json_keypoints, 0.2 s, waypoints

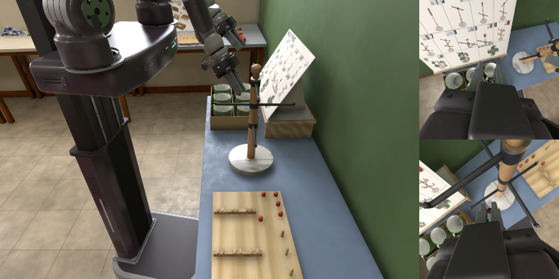R 342 174 274, 54 -15 -83, -26 -97 0, 12. L 309 433 351, 68 -18 -71, -25 -97 1, 26. Base. Camera 446 -699 686, -20 79 -58, 97 22 -4
{"right": {"points": [276.8, 191.5, 373.2, 345.9, 189.4, 273.8, 337.5, 158.4, 273.8]}, "left": {"points": [226.5, 455.3, 436.0, 302.8, 411.1, 351.4, 314.3, 455.7, 351.0]}, "base": [0.0, 0.0, 0.000]}

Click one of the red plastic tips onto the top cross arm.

{"right": {"points": [282.5, 234.3, 342.7, 351.5, 234.9, 244.0, 348.4, 215.2, 243.7]}, "left": {"points": [226.7, 455.0, 435.9, 302.9, 410.7, 351.3, 314.5, 455.3, 350.9]}, "base": [-0.3, 0.0, 0.000]}
